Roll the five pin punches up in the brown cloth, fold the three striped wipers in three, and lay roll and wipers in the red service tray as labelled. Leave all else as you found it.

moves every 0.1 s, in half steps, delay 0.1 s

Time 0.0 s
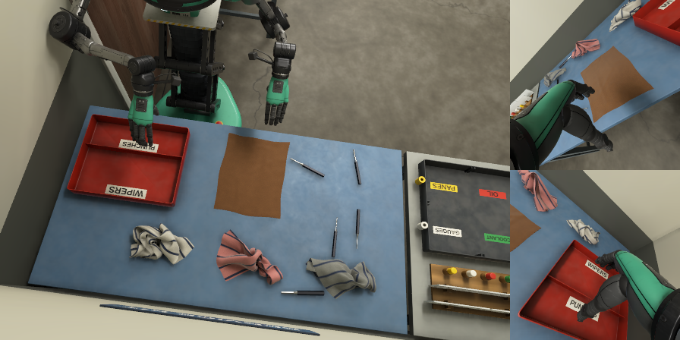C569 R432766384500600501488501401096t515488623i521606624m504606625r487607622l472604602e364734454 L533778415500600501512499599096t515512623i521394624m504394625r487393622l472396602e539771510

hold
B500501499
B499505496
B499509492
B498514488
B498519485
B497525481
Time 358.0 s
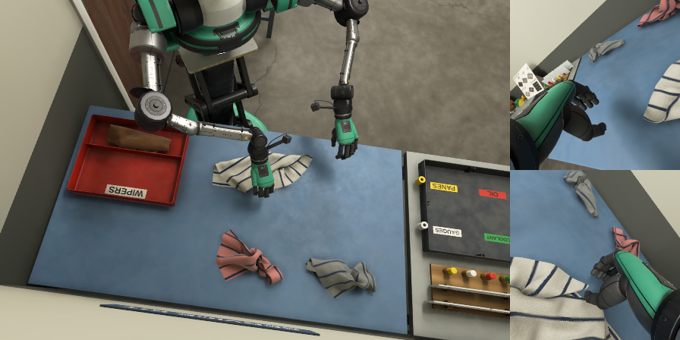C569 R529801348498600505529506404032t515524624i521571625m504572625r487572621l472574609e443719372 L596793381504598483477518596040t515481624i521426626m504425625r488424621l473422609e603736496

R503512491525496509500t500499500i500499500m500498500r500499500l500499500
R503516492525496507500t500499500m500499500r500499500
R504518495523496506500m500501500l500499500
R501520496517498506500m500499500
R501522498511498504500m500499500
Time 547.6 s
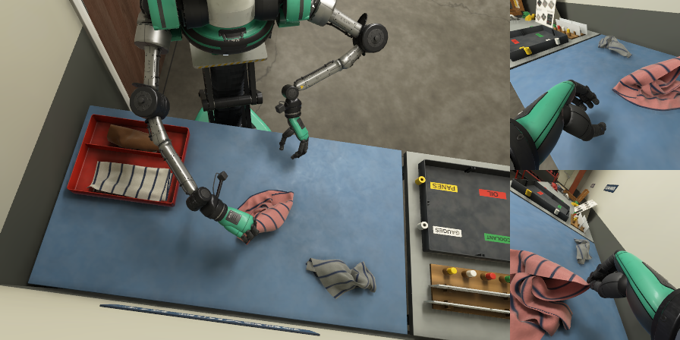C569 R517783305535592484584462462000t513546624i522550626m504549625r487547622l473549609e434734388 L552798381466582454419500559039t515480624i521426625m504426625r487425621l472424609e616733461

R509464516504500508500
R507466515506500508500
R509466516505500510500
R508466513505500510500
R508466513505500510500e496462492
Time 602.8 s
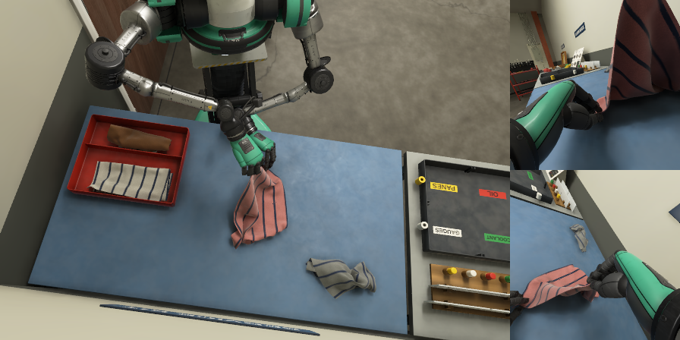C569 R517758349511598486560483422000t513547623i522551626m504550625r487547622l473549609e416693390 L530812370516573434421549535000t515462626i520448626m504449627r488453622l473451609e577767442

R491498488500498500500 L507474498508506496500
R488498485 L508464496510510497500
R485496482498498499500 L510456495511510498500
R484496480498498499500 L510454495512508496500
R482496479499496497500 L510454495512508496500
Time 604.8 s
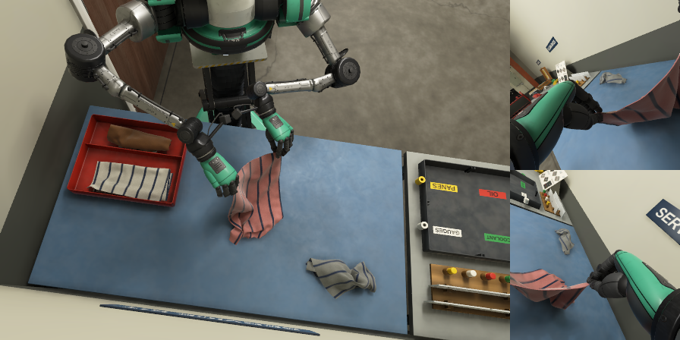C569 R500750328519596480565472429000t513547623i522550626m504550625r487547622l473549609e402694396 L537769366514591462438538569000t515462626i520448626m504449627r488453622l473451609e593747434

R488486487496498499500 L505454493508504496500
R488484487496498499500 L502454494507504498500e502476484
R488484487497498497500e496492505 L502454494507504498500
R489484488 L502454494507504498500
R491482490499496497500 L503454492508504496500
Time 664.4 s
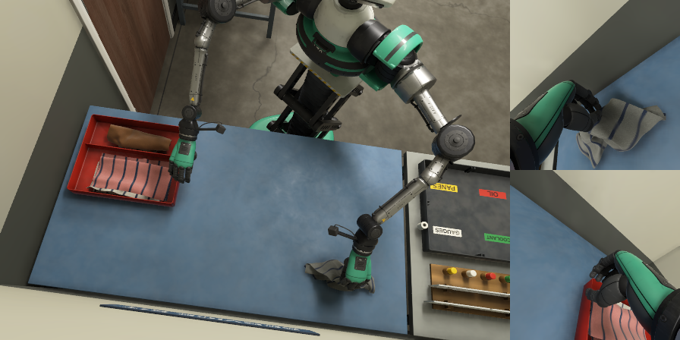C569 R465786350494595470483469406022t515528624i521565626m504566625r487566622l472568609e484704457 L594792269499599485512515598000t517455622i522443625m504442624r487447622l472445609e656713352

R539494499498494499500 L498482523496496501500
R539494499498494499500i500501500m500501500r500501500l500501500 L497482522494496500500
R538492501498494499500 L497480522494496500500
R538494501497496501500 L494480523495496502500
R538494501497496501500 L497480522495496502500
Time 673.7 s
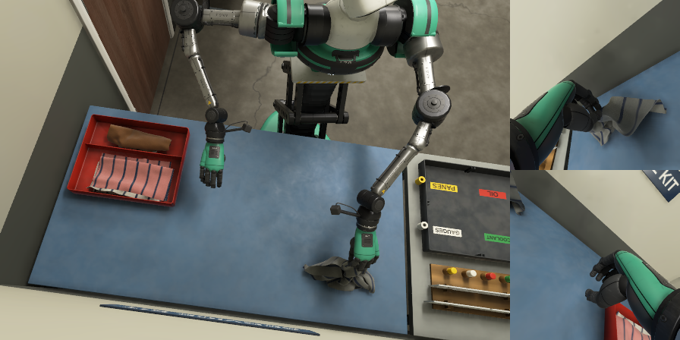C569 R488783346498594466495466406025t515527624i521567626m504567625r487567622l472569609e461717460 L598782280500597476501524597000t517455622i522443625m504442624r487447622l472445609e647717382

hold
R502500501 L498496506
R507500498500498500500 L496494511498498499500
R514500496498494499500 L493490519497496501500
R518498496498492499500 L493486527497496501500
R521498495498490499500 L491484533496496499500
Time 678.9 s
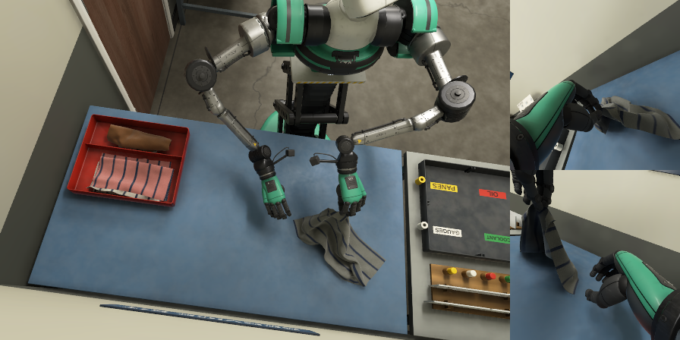C569 R550801325544579458504452413025t515527624i521567626m504567625r487567622l472569609e473726410 L591774319508594467479534592000t518455622i522443624m504443624r487447622l472445609e659707383

R527534488498504489500
R527536488500504489500 L500496500
R525534490500504489500 L500496500
R518526491499504491500 L500496500
R510518495
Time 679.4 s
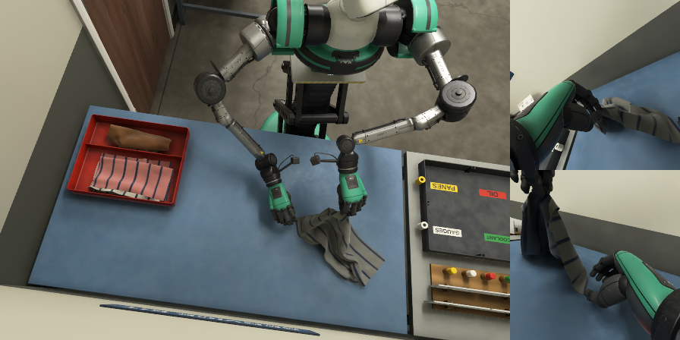C569 R558810322551574456496451413025t515527624i521567626m504567625r487567622l472569609e481736405 L591773319508594467479534592000t518455622i522443624m504443624r487447622l472445609e659707383

hold
L499498502
hold
R500500500
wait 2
R501500503500502500500 L500498500
R502498507500504500500
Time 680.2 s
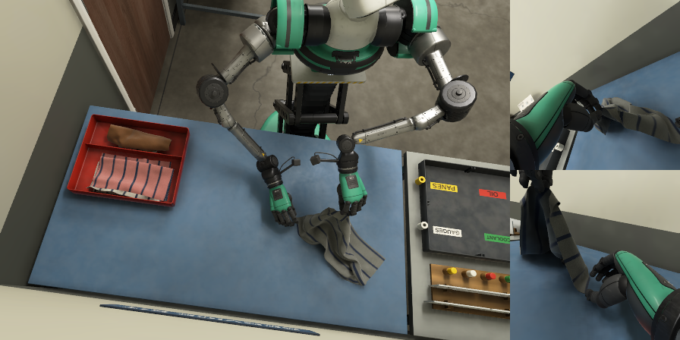C569 R558811321551573456495451413025t515527624i521567626m504567625r487567622l472569609e482737404 L591773319508594467479534592000t518455622i522443624m504443624r487447622l472445609e659707383

R503498510500508500500e503498497 L496496499
R504498512500512500500e504498495 L496496499
R508500513499512502500 L494496498
R510502514499512502500 L496496499
R511498512499512502500 L494494498
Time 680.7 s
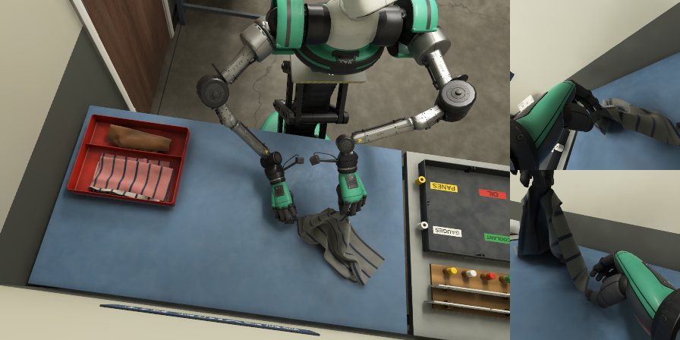C569 R559811323547574452489451414025t515527624i521567626m504567625r487567622l472569609e483737404 L590772319508594467479534592000t518455622i522443624m504443624r487447622l472445609e659707383

R509500510499512502500 L496494499
R510502508499512502500 L496494501
R513502507499510502500 L496494499
R514500507499510502500 L494494498
R515502505499510502500 L496494499
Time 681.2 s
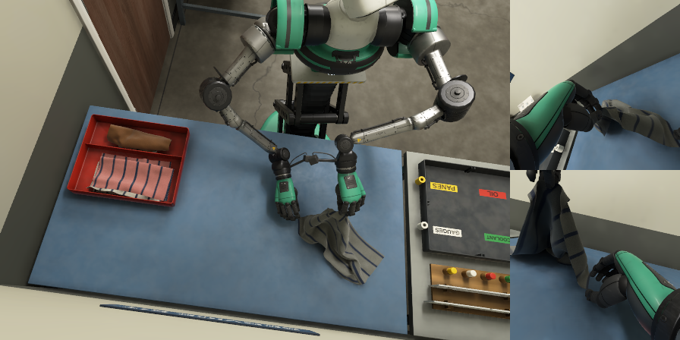C569 R561811326541574447481450416025t515527624i521567626m504567625r487567622l472569609e485740403 L589771318508594467479534592000t518455622i522443624m504443624r487447622l472445609e658706383

R511502504 L496494499
R508502501500504500500
hold
hold
R500498500
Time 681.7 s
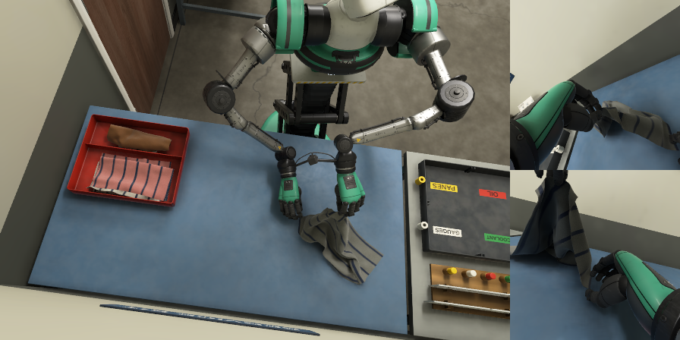C569 R564812326537574445477450417025t515527624i521567626m504567625r487567622l472569609e487742402 L588770318508594467479534592000t518455622i522443624m504443624r487447622l472445609e657706383

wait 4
R502498501
hold
hold
R500500500
hold
R500500500500502500500
R502500501500504500500
R504500501500508500500
R506500500500512500500
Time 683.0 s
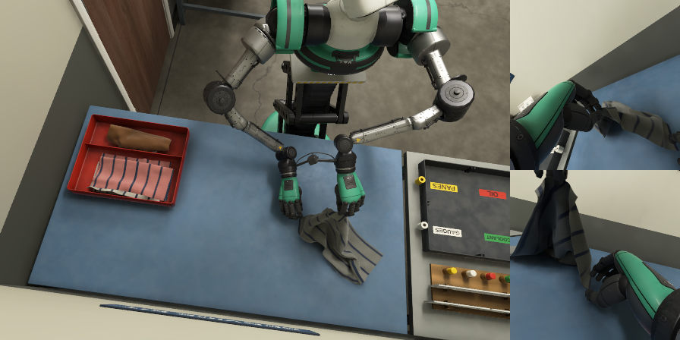C569 R564812326536574444475450417025t515527624i521567626m504567625r487567622l472569609e488743401 L588770318508594467479534592000t518455622i522443624m504443624r487447622l472445609e657706383

R508500501501516498500
R510500501501518498500e524512487
R511500500501520498500
R509500499500520500500
R509502499500520500500
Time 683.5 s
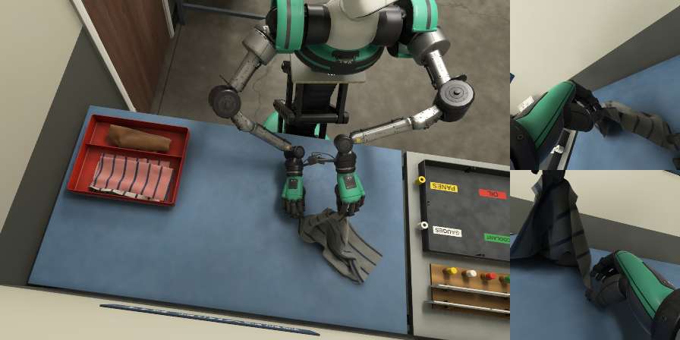C569 R566812326528574439462450422025t515527624i521567626m504567625r487567622l472569609e494746399 L588770318508594467479534592000t518455622i522443624m504443624r487447622l472445609e657706383

R511502498498518499500
R513502494499518497500
R510500489499518497500
R508500488501514498500
R504500489501508498500 L500498500
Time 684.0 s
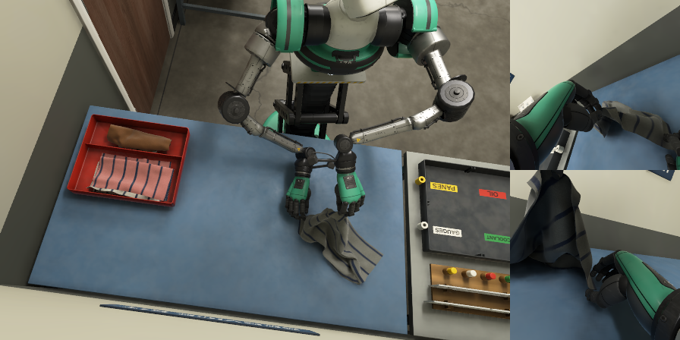C569 R568812324520573435450450429025t515527624i521567626m504567625r487567622l472569609e500750397 L588770318508594467479534592000t518455622i522443624m504443624r487447622l472445609e657706383

R500500487500504500500
R498500487
R497500484t500499500
R497500484
R496498486
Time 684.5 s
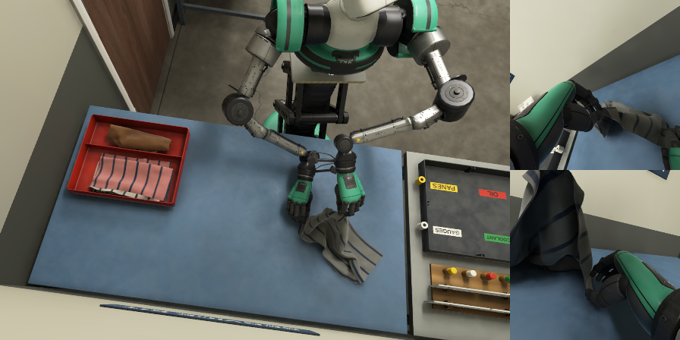C569 R568812321517573434447451431025t515527624i521567626m504567625r487567622l472569609e503751396 L588770318508594467479534592000t518455622i522443624m504443624r487447622l472445609e657706383

R496498488e502492494
R497498490
R498498493
hold
hold
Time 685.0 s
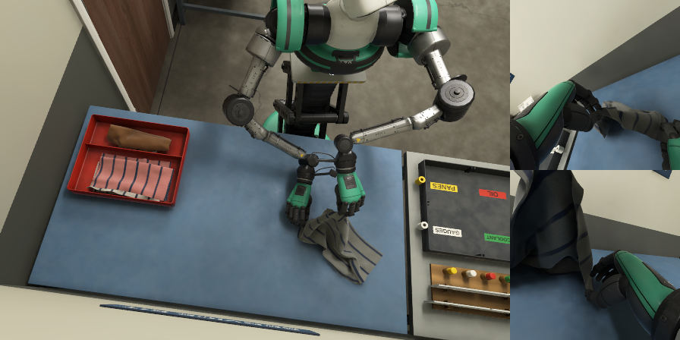C569 R567812318517574435447451431026t515526624i521567626m504567625r487567622l472569609e503750395 L588770318508594467479534592000t518455622i522443624m504443624r487447622l472445609e657706383

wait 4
R502498501t500498500i500501500m500502500r500502500l501502500
R504496501t500497500i500502500m500503500r500503500l501503500
R508496501t500495500i500505500m500506500r500506500l500505500
R509494499499500497500t500498500i500502500m500502500r500502500l500502500
R512494496t500494500i500506500m500506500r500506500l500506500
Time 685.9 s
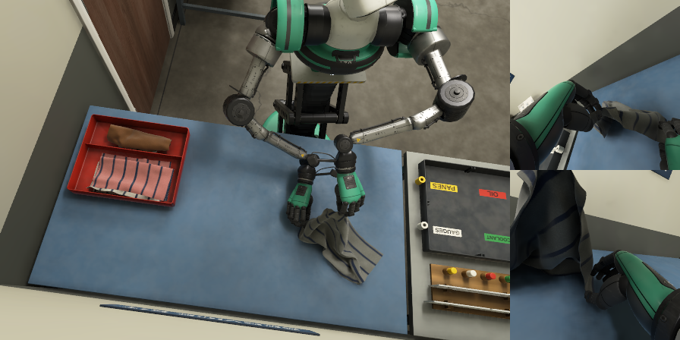C569 R568812318517573434447451431034t515522624i521571626m504571625r487572622l472573609e504750395 L588770318508594467479534592000t518455622i522443624m504443624r487447622l472445609e657706383

R511496493
R508498490
R502498488
R500498487
R498498487
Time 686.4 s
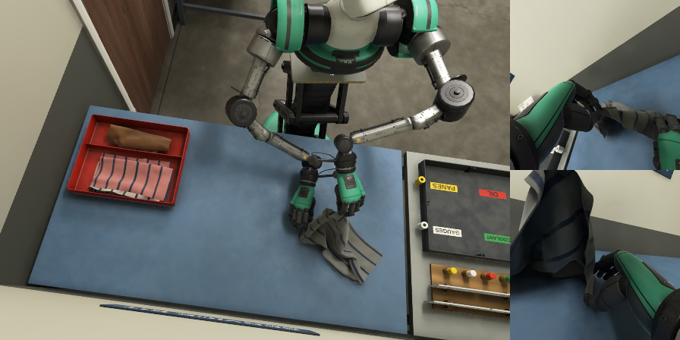C569 R570811316518573434447451431043t515518624i521576626m504576625r487577622l473578609e505750395 L588770318508594467479534592000t518455622i522443624m504443624r487447622l472445609e657706383

R499500485
R499500485
R496498486
R496498488
R496500492
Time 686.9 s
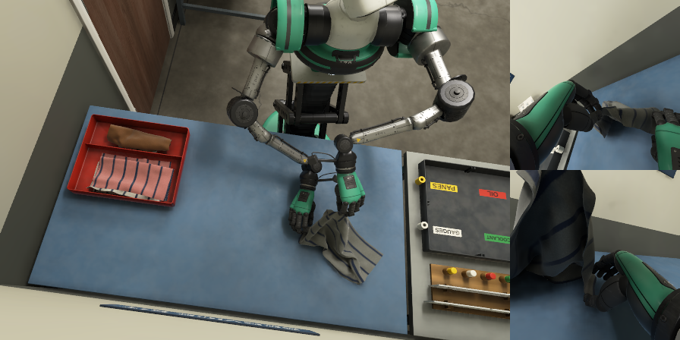C569 R570811312518573434447451431043t515517624i521576626m504576625r487577622l473578609e506750394 L588770318508594467479534592000t518455622i522443624m504443624r487447622l472445609e657706383

R498500495
hold
hold
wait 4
R501500504
R501498509499502502500
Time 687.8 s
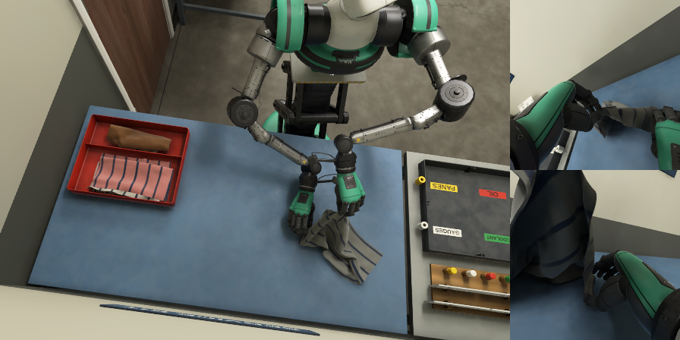C569 R569811311518573434447451431043t515517624i521576626m504576625r487577622l473578609e507750394 L588770318508594467479534592000t518455622i522443624m504443624r487447622l472445609e657706383

R503498516501506503500e504498495
R503498520501508503500
R505498523501508503500
R504500525501508503500
R505500523501510503500
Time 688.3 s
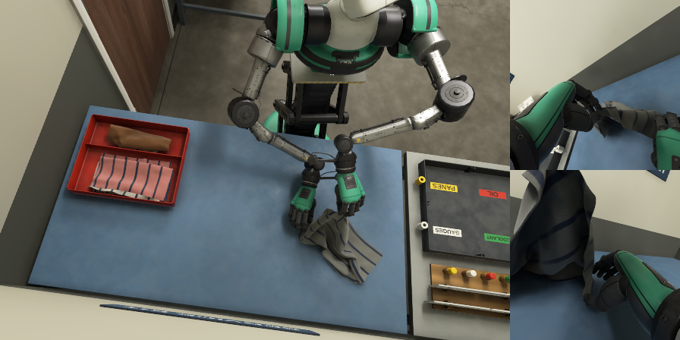C569 R570811315513574434444450434043t515517624i521576626m504576625r487577622l473578609e507751393 L588770318508594467479534592000t518455622i522443624m504443624r487447622l472445609e657706383

R507500523501512503500
R507498522503516503500
R507498522502520505500
R507498522502522505500
R507498522504522506500
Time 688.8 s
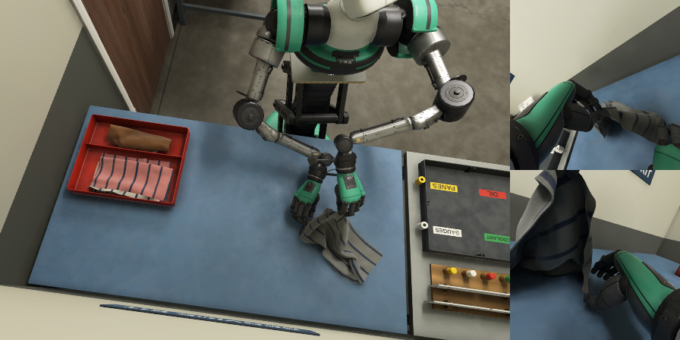C569 R571811321501575434437449441043t515517624i521576626m504576625r487577622l473578609e512754394 L588770318508594467479534592000t518455622i522443624m504443624r487447622l472445609e657706383

R508498520504520506500
R509498518504518506500
R506498513502514505500
R504498508501510503500e521500495
hold
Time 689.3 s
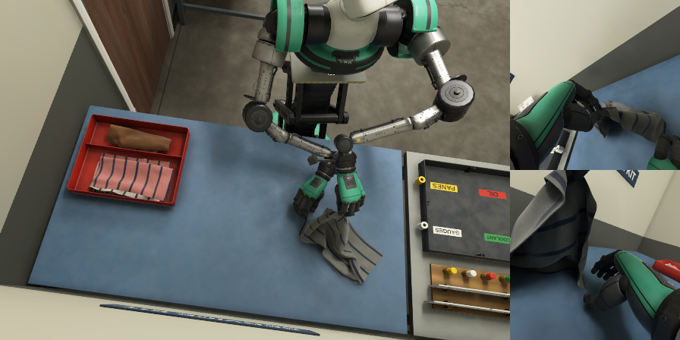C569 R572810326488577437431448450043t515517624i521576626m504576625r487577622l473578609e520757394 L588770318508594467479534592000t518455622i522443624m504443624r487447622l472445609e657706383

R500498500500502500500
hold
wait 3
R503500499498500499500t500499500i500501500m500501500r500501499l500501500
R507498498495500496500t500498500i500502500m500502500r500502499l500502500
R511498498492500493500i500502500l500502500
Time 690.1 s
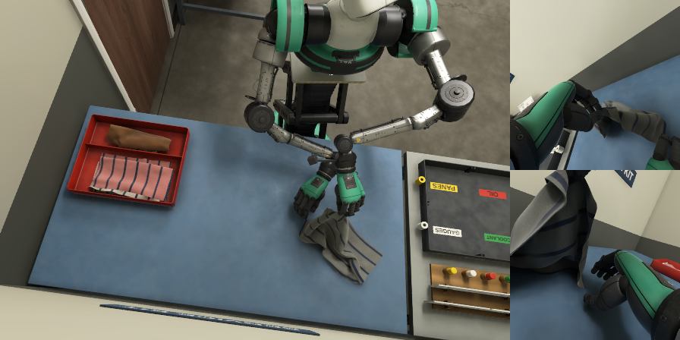C569 R572810325488576436430448452045t515517624i521577626m504577625r487577621l473579609e521757394 L588770318508594467479534592000t518455622i522443624m504443624r487447622l472445609e657706383

R514498496489502490500t500498500i500502500m500502500r500502500l500502500
R513500494488502487500t500498500i500502500m500502500r500502500l500502500
R511500493488500487500t500498500i500502500l500502500
R507500492488500487500t500497500i500503500m501502500r500502500l500502500
R503500491488502487500l500502500
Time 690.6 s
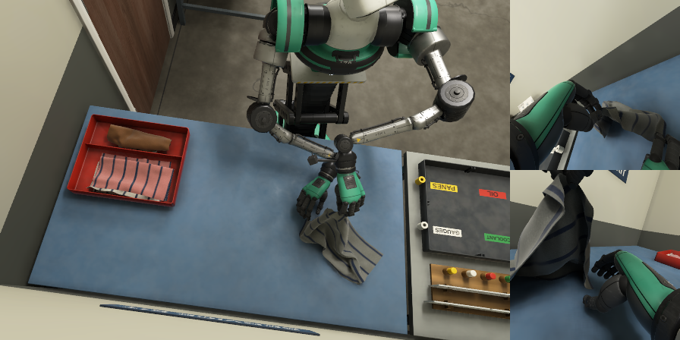C569 R576810324494571430424451457050t515514624i521579626m504580625r487580621l472582609e523758394 L588770318508594467479534592000t518455622i522443624m504443624r487447622l472445609e657706383

R500502489488502487500t500497500i500503500m500503500r500503500l500502500
R498502489486502487500l500502500
R496504486486502487500t500498500i500502500m500503500r501503500l500502500
R495504483487502489500t500498500i500502500l500502500
R495504483489502490500e505512510
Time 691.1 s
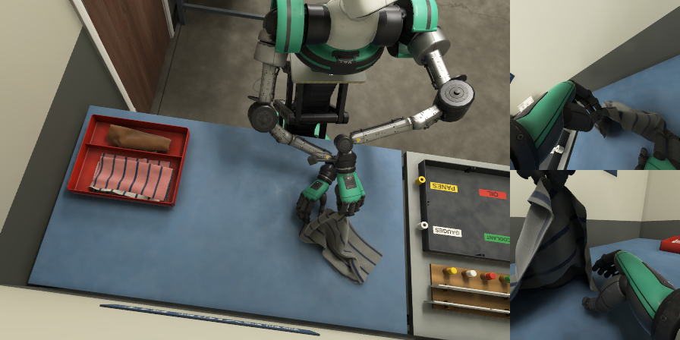C569 R575810320501561421418456465058t515510624i521583626m504584625r488584621l472586609e525760396 L588770318508594467479534592000t518455622i522443624m504443624r487447622l472445609e657706383

R495502485492502493500e504514512
R491500488495502496500e500510511
R488498487e495504507
R486498487
R488500487
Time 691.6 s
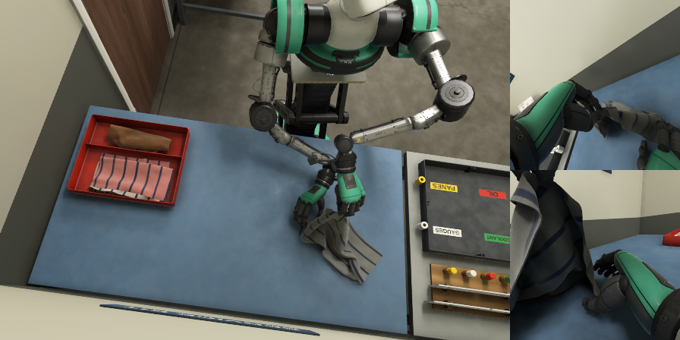C569 R573810316502558419415457468059t515510624i521584626m504584625r488584621l472587609e525762398 L588769318508594467479534592000t518455622i522443624m504443624r487447622l472445609e657706383

R488500485
R488500485
R488500487
R489498488
R491498490
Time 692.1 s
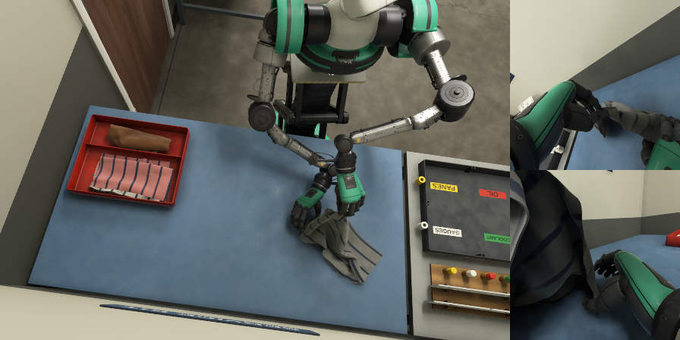C569 R570811312502558419416457468059t515510624i521584626m504584625r488584621l472587609e524762397 L588770318508594467479534592000t518455622i522443624m504443624r487447622l472445609e657706383

hold
R498500499
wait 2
Rt501503500i500499500m500499500r500496500l500496500 L499496502
R503500503502500501500t501508500i500497500m500498500r500494500l500494500 L499494502
Rt500501500i499500500m500499500r500498500l500498500 L499492502
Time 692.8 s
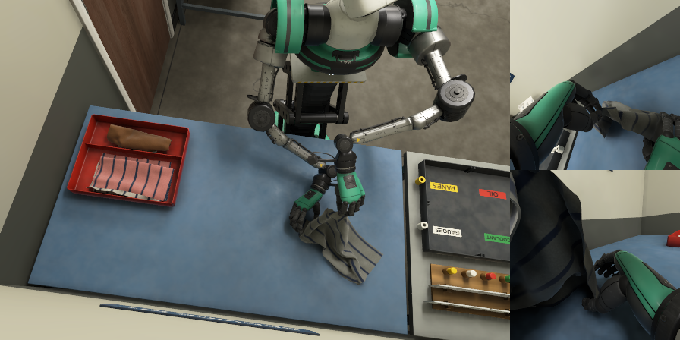C569 R569811311502558419416457468057t515511624i521584626m504584625r488582621l472584610e523761397 L588769318508594467479534592000t518455622i522443624m504443624r487447622l472445609e657706383

R504500506502500501500t500506500i500497500m500497500r500496500l500497500 L498492499
R504500506t499500500i500498500r499500500l501500500 L498492499
R504500506501498503500t500503500m500499500r500497500l500497500 L497494501
R503500503t501509499i500495500m500497500r500497500l500497500 L499494502
R503500503502500501500t500502500m500496500r500498500l500498500 L499492502
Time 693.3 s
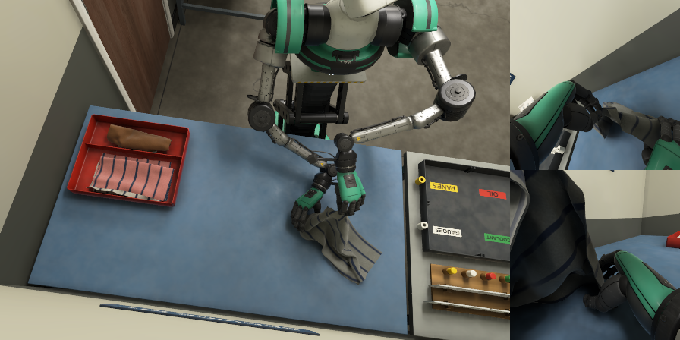C569 R571811313502559420417457466047t515518624i521580626m504580625r488577621l472579609e523761397 L588768318508594467479534592000t518455622i522443624m504443624r487447622l472445609e657705383

R505498504502500501500t500503500i500497500m500497500r500496500l500496500 L500492500
R504498506t499497501m500498500r500500501l500500499 L500494500
R501500503r500501500l500501500 L500496500
Rt500498500l500502500
R500500500
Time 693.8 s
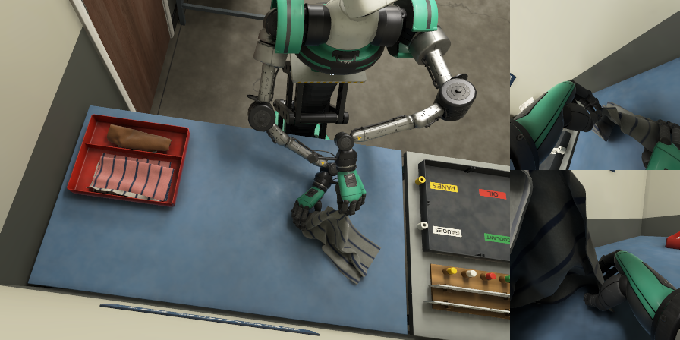C569 R571811313502560420417457466044t515518625i521577626m504577625r488577621l472579609e524762398 L588766318508594467479534592000t518455622i522443624m504443624r487447622l472445609e657705383

hold
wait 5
R501500503
Ri500499500
R504500508502500501500
R505498510501498503500m500499500r500499500l500499500
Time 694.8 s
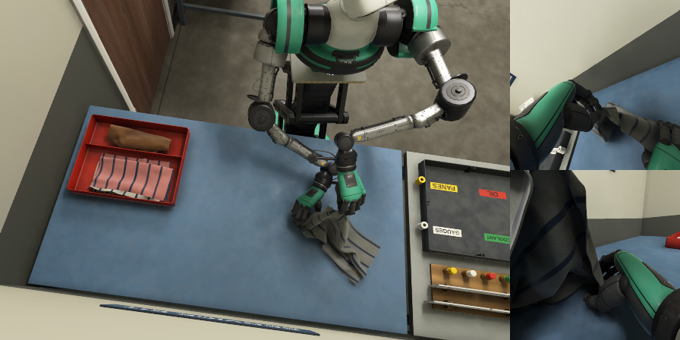C569 R571811314502560420417457466044t515518624i521576626m504577625r488577621l472579609e524762398 L588766318508594467479534592000t518455622i522443624m504443624r487447622l472445609e657705383

R506500513501498503500
R506500513t500501500i500499500r500498500l500498500
R509500512502498501500r500499500l500499500
R507498511r500498500l500499500
R507500511501498503500m500499500r500500501
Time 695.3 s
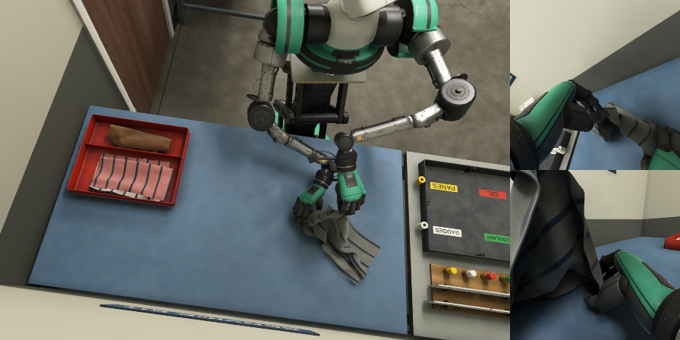C569 R573811317502561421418456464042t515518624i521575626m504576625r488575621l472577609e523762398 L588766318508594467479534592000t518455622i522443624m504443624r487447622l472445609e657705383

R506500513t500501500i500499500r500499500l500499500
R507500511r500501500l501500500
R505498510502498501500
R506498508
R502500505
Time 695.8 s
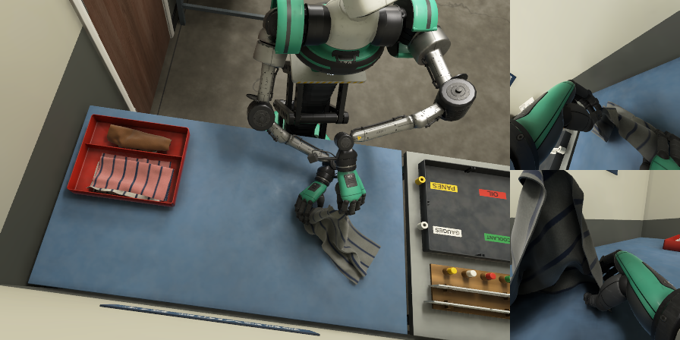C569 R575811320502562422419455462040t515519624i521574626m504575625r488575622l473577609e523763399 L588766318508594467479534592000t518455622i522443624m504443624r487447622l472445609e657705383

Rl499500500
R499500502499500502500
hold
hold
hold
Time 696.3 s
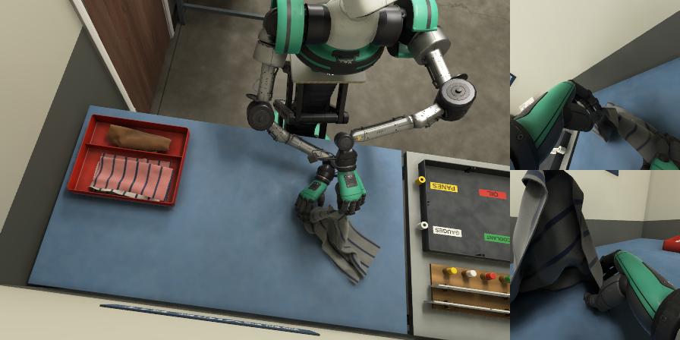C569 R575811320502562422419455462040t515519624i521574626m504575625r488575622l472577609e523763399 L588766318508594467479534592000t518455622i522443624m504443624r487447622l472445609e657705383

R500498500500502500500t500499500i500502500m500501500r500501500l500501500 L499500497
Rt500497500i500503500m500502500r500502500l500503500 L498500495
R499498502501502498500 L496500494
R499498502499504497500m500502500r500502500 L496498494
R497496503t500498500i500502500m500502500r500502500l501502500 L498498493
R499496502500502500500t500498500m500502500r500502500 L498500493
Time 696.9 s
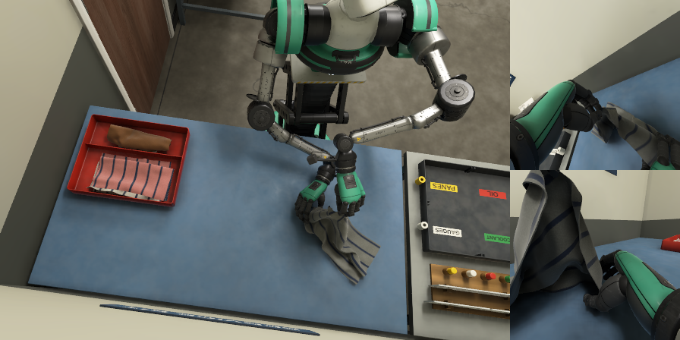C569 R575811321501562421418455464045t515517624i521577626m504577625r488578622l472580609e523763399 L587766317508594467479534592000t518455622i522443624m504443624r487447622l472445609e656705383

R497498501500502500500t500497500i500502500m500502500r500502500l500502500 L498500493
R499498502500504500500i500502500m500502500r500502500 L496500492
Rt500497500i500503500m500503500r500503500l500502500 L498498493
R499498502500502500500r500502500l500502500 L498498495
R497498501500502500500t500499500
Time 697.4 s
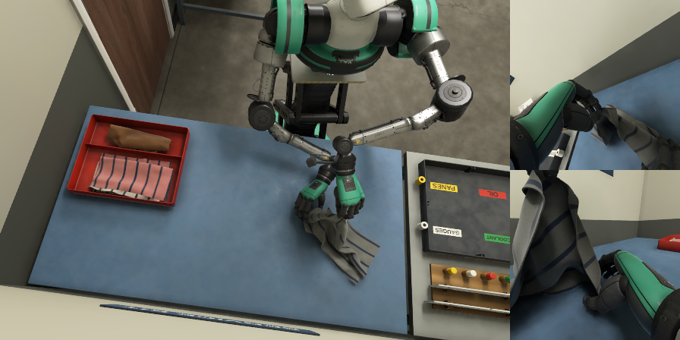C569 R574810321499562422417455466052t515513624i521580626m504580625r488581622l472582609e524763399 L586767315508594467479534592000t518455622i522443624m504443624r487447622l472445609e655705382

L498500499
hold
hold
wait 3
R499500502 L500498500500498500500e496490501
R498500506i500499500m500499500 Le494490500
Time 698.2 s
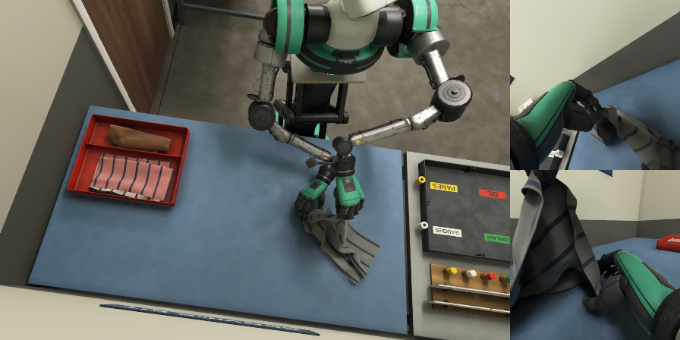C569 R574810321498562422417455467054t515512624i521581626m504582625r487582622l472584609e524763399 L586767314508594467479534592000t518455622i522443624m504443624r487447622l472445609e655706382

R495500509500502500500 L500498500500496500500
R493500513t500501500r500498500l500498500 L500502500500496500500
R493500513500504500500r500499500l500499500 L500500500500494500500
R493500514r500498500l500499500e495514515 L500498500500494500500
R493500514499502502500r500501500e495516520 L500498500500494500500r500501500
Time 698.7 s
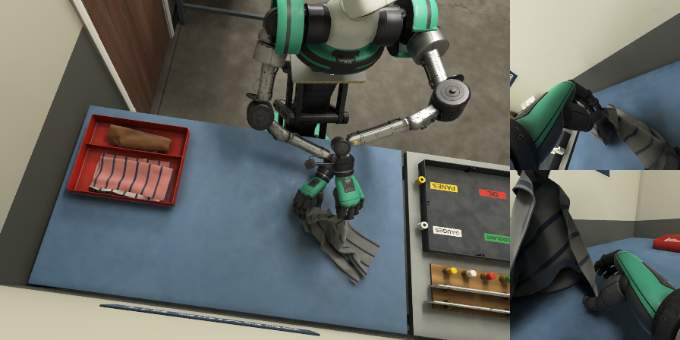C569 R572810324497562422416455468053t515513624i521581626m504581625r488580622l472582609e523765401 L586766314509594467475534591000t518455622i522443624m504443624r487447622l472445609e653705382

R490500516499502502500r500499500l500499500e494514517 L500500500500494500500
R491500514500504500500t500505500i500497500m500498500r500495500l500495500e495510513 L500500500500494500500
R491502514500504500500t501510499i500495499m500497499e495512515 L500500500500494500500
R492500512t500502500i500499500m500499500r500498500l500498500e495512515 L500498500499494502500
R491500514500502500500i500499500r500502500l500502500e494512517 L500498500500494500500
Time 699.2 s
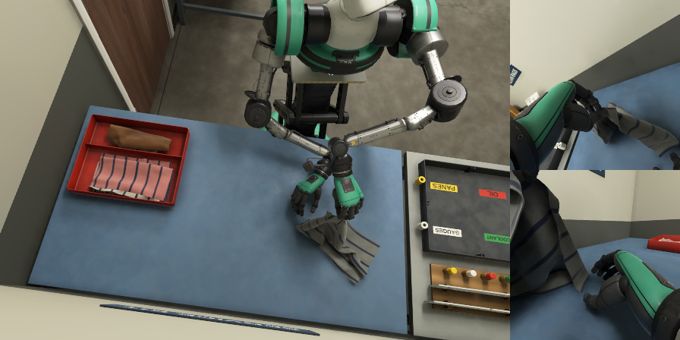C569 R570811327494562422416455470043t516519624i521577625m504578625r488576622l472578609e521767404 L586767314511594468471534589000t518455622i522443624m504443624r487448622l472445609e651705382

R491500514500504500500i500501500m500499500r500502500e497510516 L500498500500494500500
R493500513i500499500e498510516 L500498500500494500500
R495500509e499510515 L499500502
R495502507500502500500e500510513 L500500500498498499500
Re500506506 L500500500498498499500
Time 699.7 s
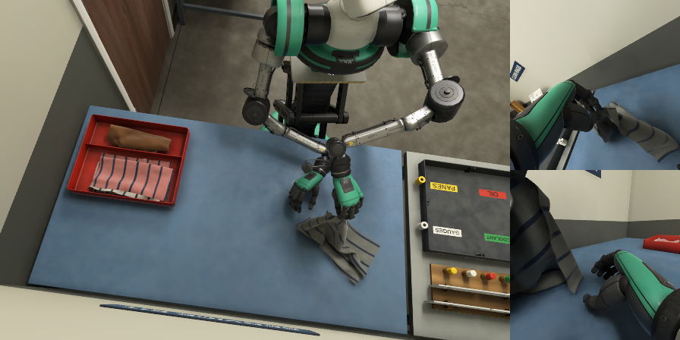C569 R568811330493562422415455472046t515516624i521577625m504578625r488578622l472580609e520770409 L586766314512594468467534588000t518455622i522443625m504443624r487448622l472445609e649706382

L500498500500498500500
L500498500
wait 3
R503498499i500501500
R507498498498504499500t500499500m500501500r500501500l500501500e514508507
R511498498496508499500e528512510
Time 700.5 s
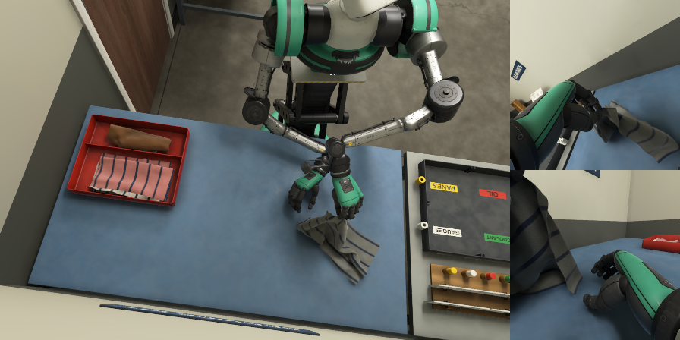C569 R568811330492562422415455472046t515516624i521577625m504578625r488578622l472580609e520771409 L586766314512594468466534588000t518455622i522443625m504443624r487448622l472445609e649706382

R516498497499510497500t500498500i500502500r500502500l500501500e537510509
R519496494499512497500m500501500
R519498494497512497500t500498500i500502500m500502500l500502500
R518498491496512499500m500501500r500501500
R517498489496512499500t500498500i500501500m500501500r500502500
